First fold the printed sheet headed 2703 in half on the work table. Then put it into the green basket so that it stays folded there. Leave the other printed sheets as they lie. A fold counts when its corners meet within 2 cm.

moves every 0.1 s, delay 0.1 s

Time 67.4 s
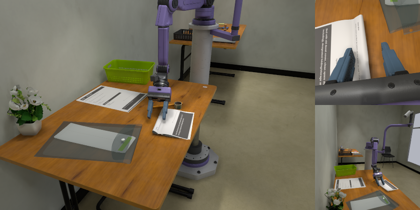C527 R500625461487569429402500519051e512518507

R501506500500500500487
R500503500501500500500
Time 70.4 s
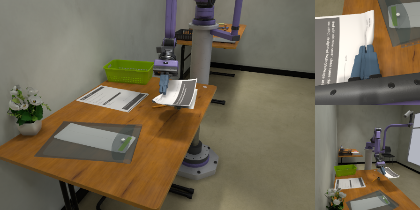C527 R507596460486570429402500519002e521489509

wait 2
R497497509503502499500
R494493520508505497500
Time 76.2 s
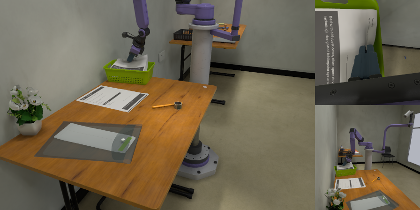C527 R459607599456580540514462592002e481493575

R500520496
R500514497
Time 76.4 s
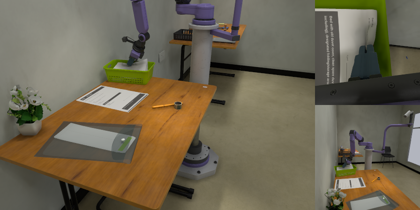C527 R458612599456580540514462592002e479499573

R500509498500500500516
hold
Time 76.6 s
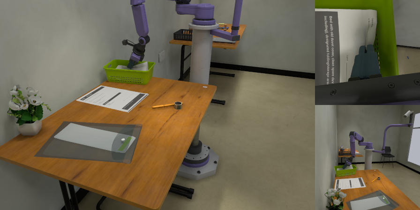C527 R458615598456580540514462592002e479502572

R500501500
hold
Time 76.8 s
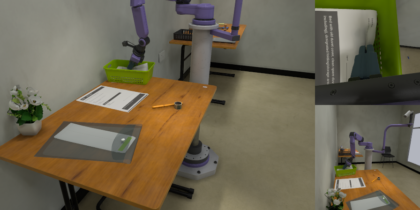C527 R458617598456580540514462592002e479504572

hold
hold
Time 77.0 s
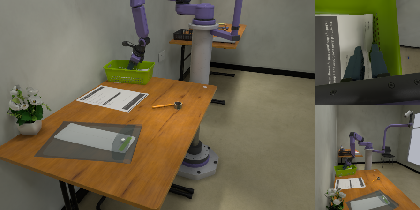C527 R458617598456580540514462592018e479504572

hold
hold
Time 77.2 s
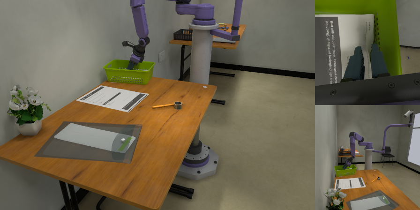C527 R458617598456580540514462592018e479504572

hold
hold
R500495499
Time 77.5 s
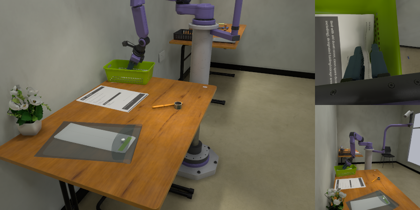C527 R458617598456580540514462592018e479504572

R500489498
R500479496
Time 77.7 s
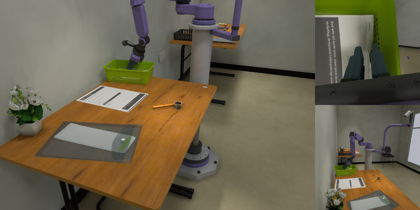C527 R458615598456580540514462592018e479503572

R501471493500500500509
R504465491
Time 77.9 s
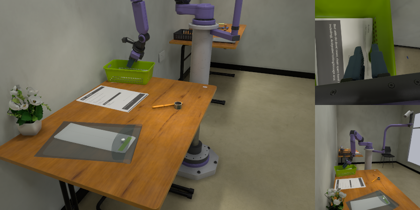C527 R458610596456580540514463592018e480498572

R507463490499500500536
R513463486497500500500
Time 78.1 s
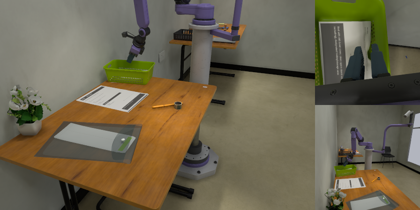C527 R459601594456581539514463592018e483490571

R520464483496500501540
R523465482496500501530e536464500
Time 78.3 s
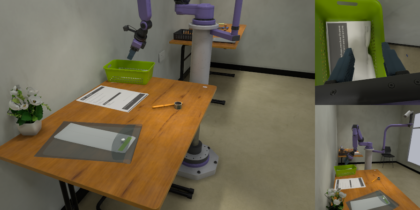C527 R463593591455582537514466593062e487481571

R523468483496500500532e538467506
R518476487497500500500e529476506
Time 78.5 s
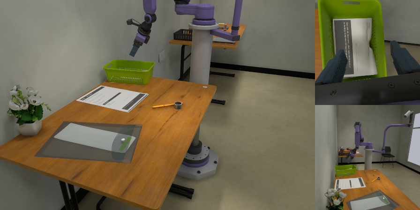C527 R468585587455582534514469594093e495473570

R512485492498500500500e518485504
R506493496e509493503
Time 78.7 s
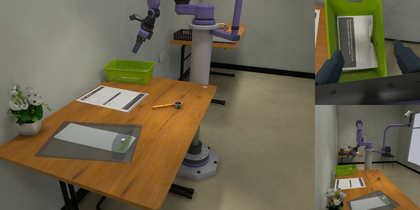C527 R472581584455583532514471595094e502467572

hold
hold
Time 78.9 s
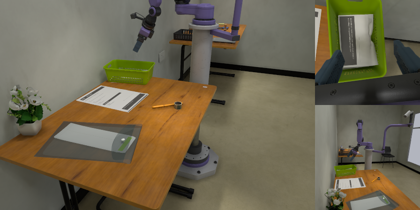C527 R473580584455583532514471595094e504465573

hold
hold
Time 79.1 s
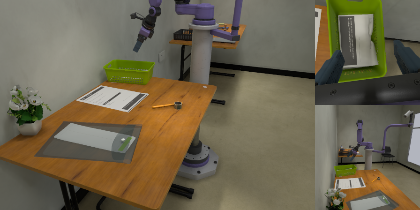C527 R473580584455583532514471595094e504465573

hold
hold
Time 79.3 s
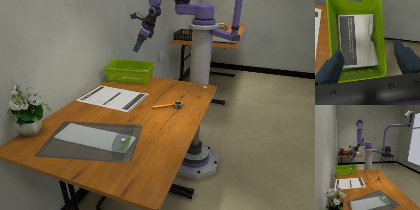C527 R473580584455583532514471595094e504465573

hold
hold
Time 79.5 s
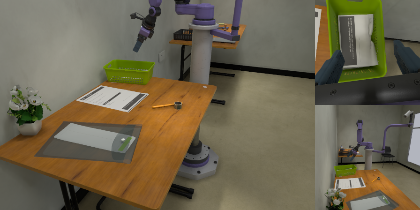C527 R473580584455583532514471595094e504465573

hold
hold
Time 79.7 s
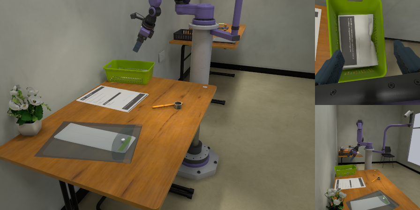C527 R473580584455583532514471595094e504465573

done
